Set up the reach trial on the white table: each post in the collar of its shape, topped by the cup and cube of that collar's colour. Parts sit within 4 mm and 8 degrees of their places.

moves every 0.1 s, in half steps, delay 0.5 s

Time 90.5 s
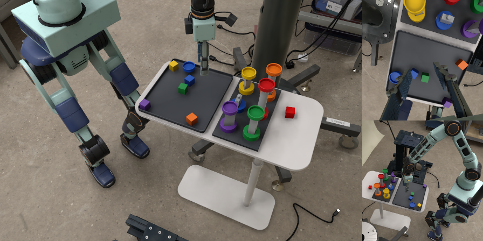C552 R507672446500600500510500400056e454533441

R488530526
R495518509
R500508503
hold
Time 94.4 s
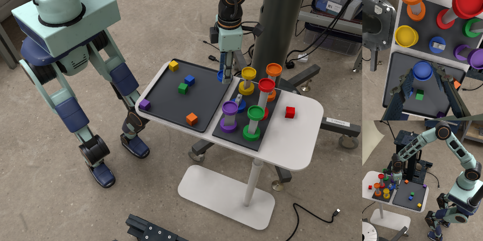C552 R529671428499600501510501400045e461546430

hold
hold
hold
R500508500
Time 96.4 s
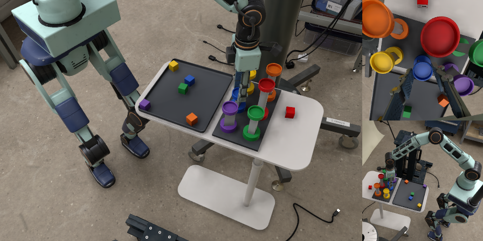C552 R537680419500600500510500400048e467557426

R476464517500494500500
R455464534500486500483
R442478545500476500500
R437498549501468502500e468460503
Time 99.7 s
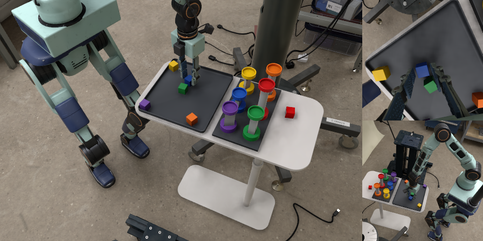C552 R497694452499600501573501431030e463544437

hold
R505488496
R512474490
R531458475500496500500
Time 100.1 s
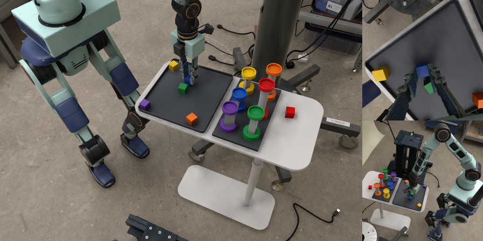C552 R497694452499600501573501431025e463544437

R549448459500490500500
R563444448500484500500
R571446442500480500500
R574450439500480500500
R576452438500480500500
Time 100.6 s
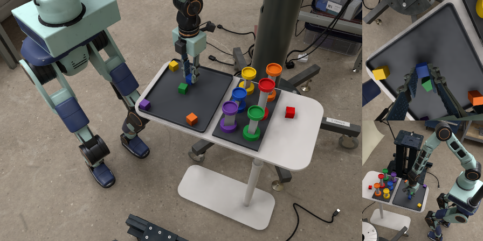C552 R500689449500600500573500432025e460542434

R574456439500478500500
R576460438499480498500
R571470444500484497500
R560480451500490497500
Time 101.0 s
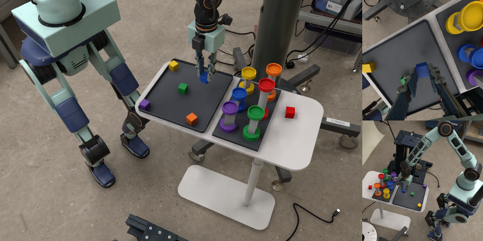C552 R515677437499600500582501443025e456544425

R539498468499496498500
R520510484
R509512495
hold
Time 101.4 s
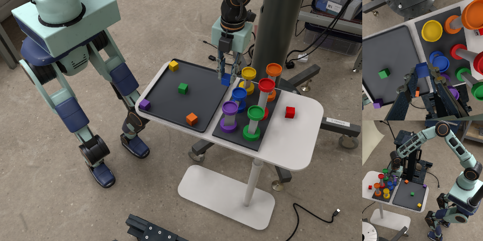C552 R530669425499600500589501454025e457549420

hold
hold
R500506500
R500514500
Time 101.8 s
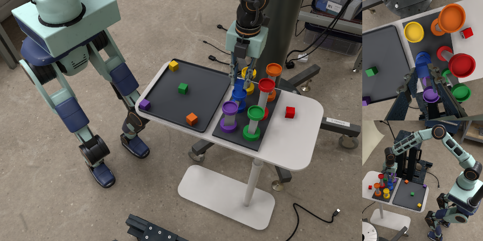C552 R537669419499600500590501457025e461556418

R500518500
R500520500
R500520500e504514492
R500518500
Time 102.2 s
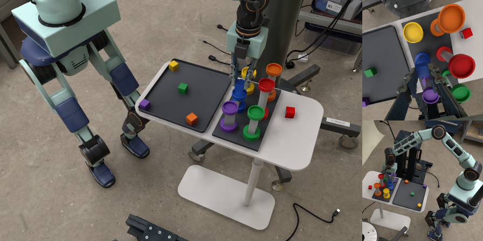C552 R537669419500600500590500457025e461556419

R500514500
R500508500
hold
hold
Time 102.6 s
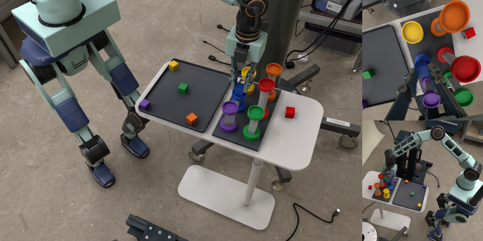C552 R537674419500600500590500457025e462558418

R500502500500500500513
hold
hold
hold
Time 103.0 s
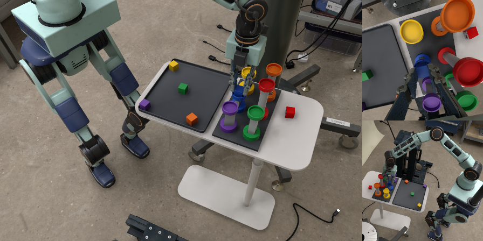C552 R537676419500600500590500457025e462560417

R500492500
R500480500
R495468504
R488460507
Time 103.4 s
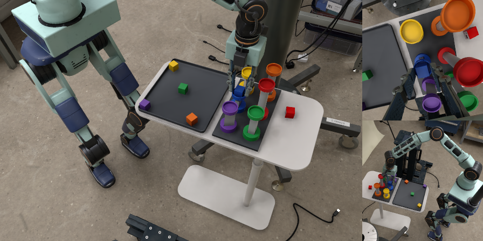C552 R537676419500600500590500457039e463560417

R467468517500498500503
R440486528
R421506536
R413520543
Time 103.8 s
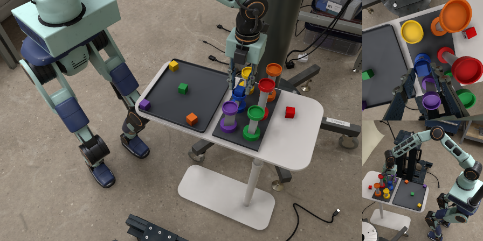C552 R537672419500600500590500457039e461557418

R409530544
R411534542501498502500
R415534541
R415540541
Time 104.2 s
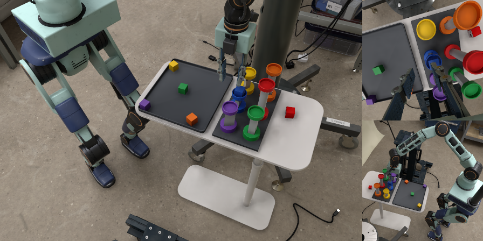C552 R525669425500600500591499458042e454547419

R425542538e501492514
R437544531500498503500
R455540521
R476530512
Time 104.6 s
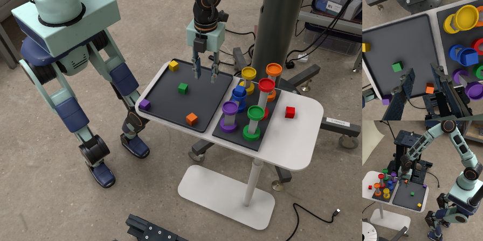C552 R506676434500600500591500458042e449539423

R491518505
R498508501
hold
R500500500
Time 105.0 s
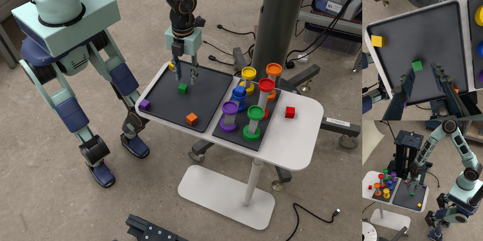C552 R492685441500600500591500459042e451539426

hold
R500504500
R500508500
R500514500500498500500
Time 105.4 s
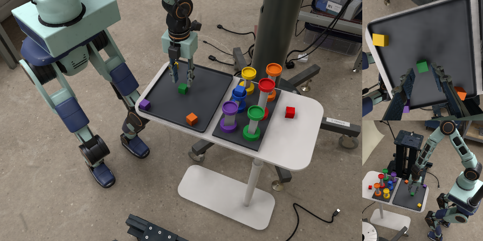C552 R491687442499600500591501459042e453540427

R500522500
R500524500
R501520502
R500514500
R500510500
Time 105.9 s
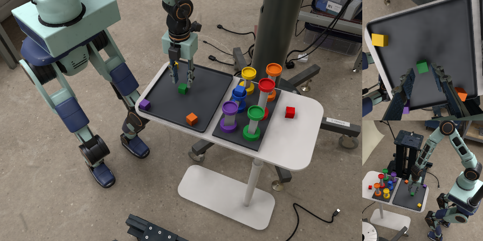C552 R491689442499600500591501460042e454541427

R500506500500500500460
R500504500500500500460
R500502500500500500460
hold
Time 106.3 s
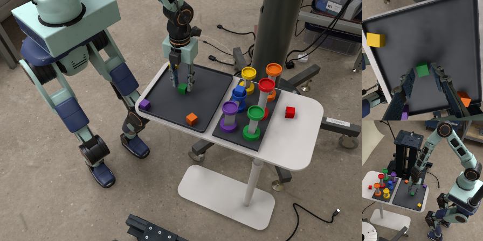C552 R491693442499600500592501460042e457544427

hold
hold
R500500500
hold
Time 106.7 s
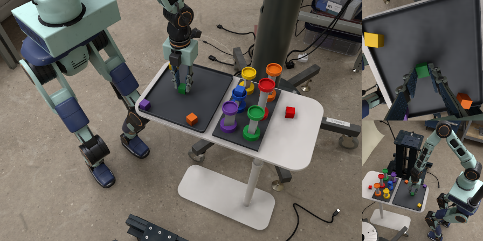C552 R491694442499600500592501460026e458544427

hold
R502488499
R506474495
R520456481
R536446465
R549442452
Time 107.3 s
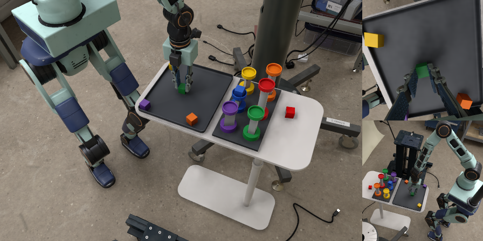C552 R491694442499600500592501460025e458544427

R558444445
R563446441502502499500
R564450440
R566452438
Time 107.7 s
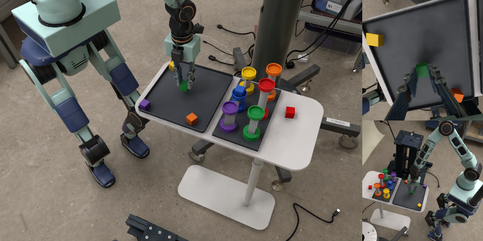C552 R495686438499600500592501460025e452541424

R566456438
R567456437499502498500
R567458437
R567458437
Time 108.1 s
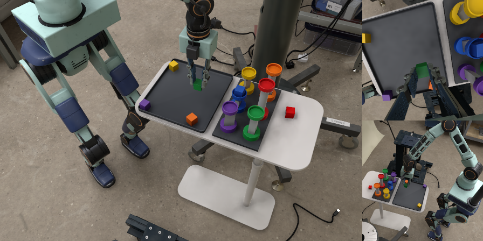C552 R509674425499600501591501459025e447542417

R567462437
R569468436499502498500
R567474437
R562486444
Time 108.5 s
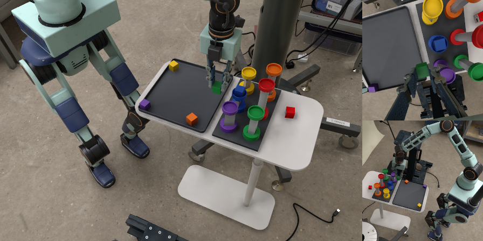C552 R523664412500600501591501458025e449547414

R550502454
R531514472
R513518487
R505512496
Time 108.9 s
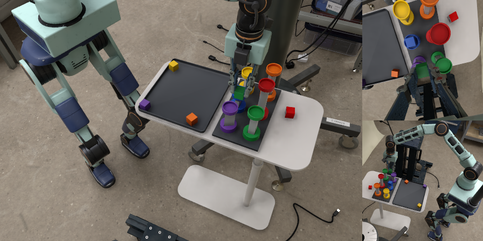C552 R538657398499600501591501458025e457557413

hold
hold
hold
R500506500
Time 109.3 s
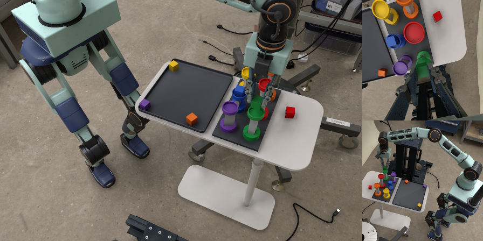C552 R545659391500600501590501457025e463567413

R500514500
R500520500
R500520500e502512493
R500520500e502514493
R499520498e503512495
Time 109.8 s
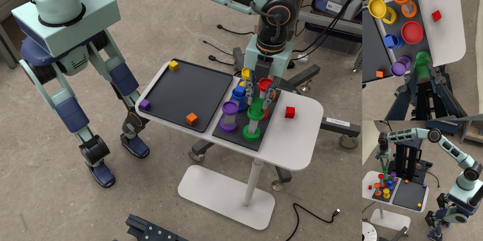C552 R545659391500600500591500457025e463567413

R500514500
R500508500
hold
hold
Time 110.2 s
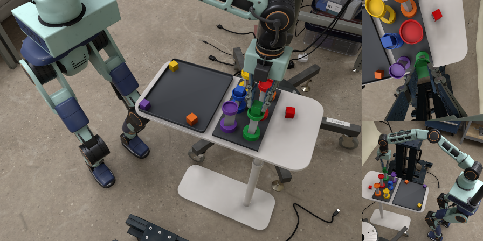C552 R545663391500600500591500457025e464569412

R500502500500500500513
hold
hold
hold
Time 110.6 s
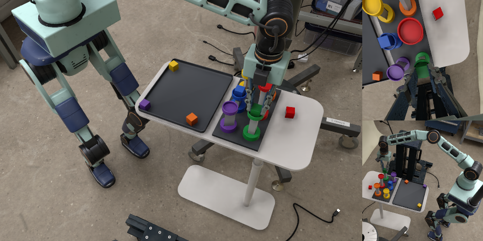C552 R545666391500600500590500457025e464570412

R500492500
R500482500
R496468501
R490460503
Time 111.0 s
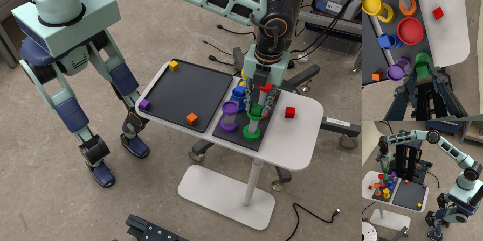C552 R545666391500600500590500457039e464570412

R469464510500504500500
R443480519500508500500
R421498526501512502497
R410512530501518502497
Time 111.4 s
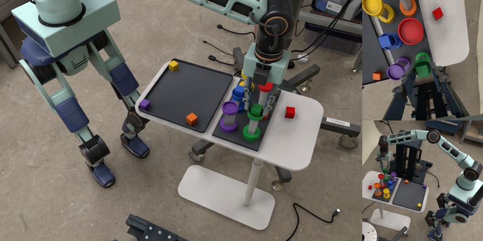C552 R545664391500600500590500457039e463568412

R409522531501522502500
R409526531501524502500e450452499
R413536530501524502500
R416546527501522502500
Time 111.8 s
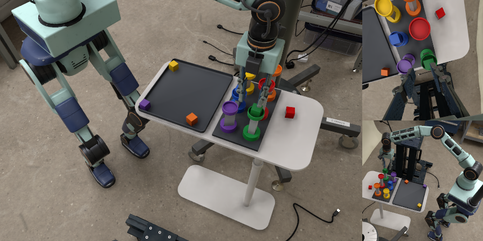C552 R536658394501600500589499454039e453555411

R427558524501522502500
R438570519501522502500
R456574516501518502500
R472570510501512502500
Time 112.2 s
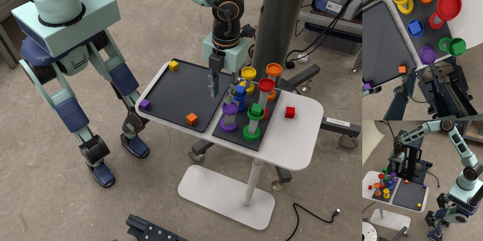C552 R516663401500600500580500440036e442544411

R487556506498506501500
R496538501
R500520500500500500500
hold
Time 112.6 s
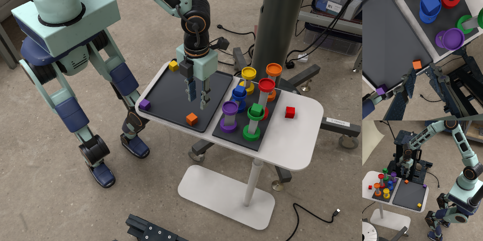C552 R503674405500600500570500429036e441542412

hold
hold
R500500500
hold
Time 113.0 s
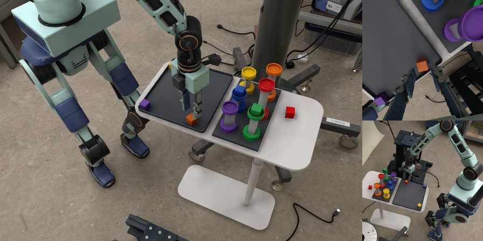C552 R499686407500600500566500425036e446547411

R500506500500502500500
R501510502
R501516502
R501520502
R501522502
R500518500
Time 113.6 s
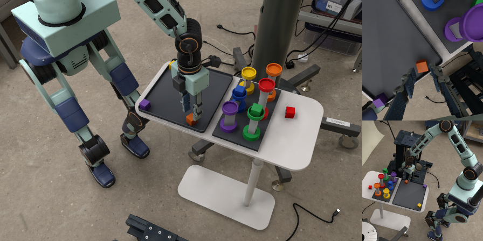C552 R499687407500600500566501425036e446547411

R500510500
R500506500500502500464
hold
R500504500
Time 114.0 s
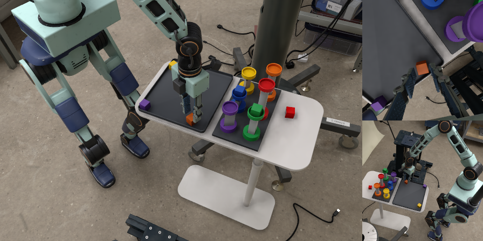C552 R499691407500600501565501424036e448550410

hold
hold
R498490501
R501474502
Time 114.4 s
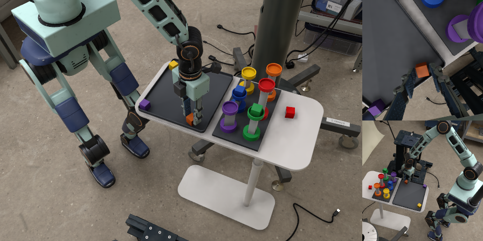C552 R499693407499600501565501424030e449551410

R511448504500498500500
R522430508500496500500
R541422515500494500500
R557426523501488502500
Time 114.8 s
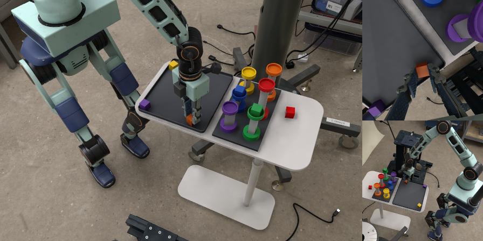C552 R499693407499600501565501424026e449551410

R571434527501484502500
R575442529500482500500
R581450529500482500500e527514511
R583456532500482500500e534524511
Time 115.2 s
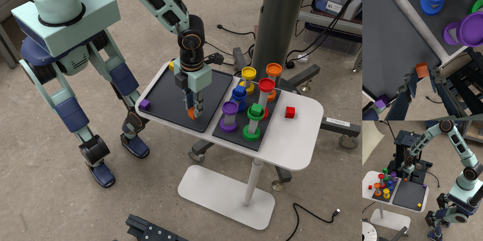C552 R502681408500600500566500425025e445544413

R588462534502480499500
R589466533500480497500
R588468531499482498500
R589468533499482498500
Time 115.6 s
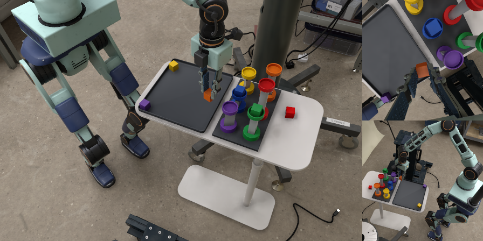C552 R517667414499600500575501433025e449544417

R590470535499482498500
R589476533499484498500
R581486529499490498500
R567496525499494498500
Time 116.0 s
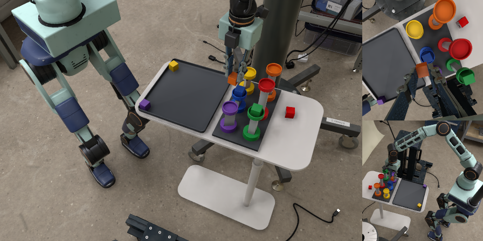C552 R536659421499600501583501445025e460552421

R544506516
R522512508
R508508501
R503502500502500499500
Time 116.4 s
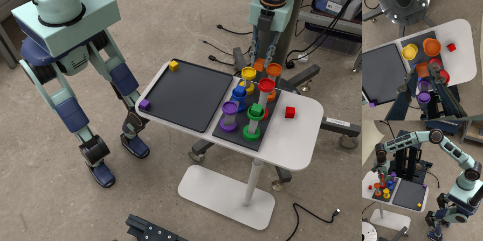C552 R556653428499600500590501455026e473563430

hold
hold
R502506499
R502514499
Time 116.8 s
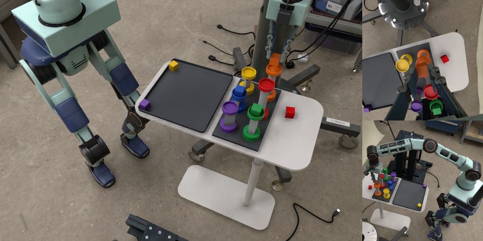C552 R564655431499600500590501457026e478570434

R502520499
R500520500
R500520500
R500520500
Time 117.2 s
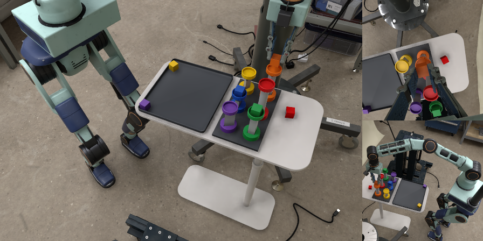C552 R564655431500600500590501457026e478570434

R500514500
R500508500
R500504500
hold
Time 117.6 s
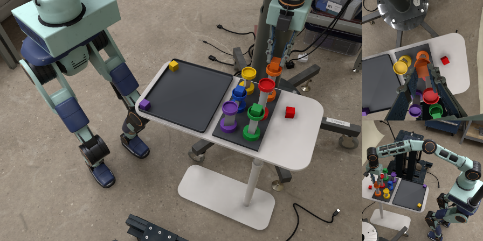C552 R564659431500600500590501457026e478572434

hold
hold
R500502500500500500513
hold
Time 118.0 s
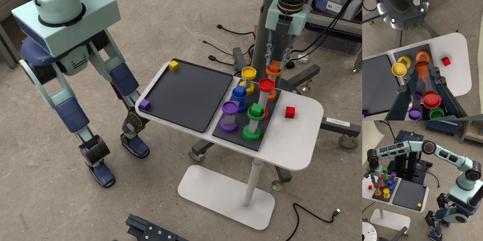C552 R564661431500600500590501457026e479573434

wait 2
R500496500
R500484500
R498472501
R489466506
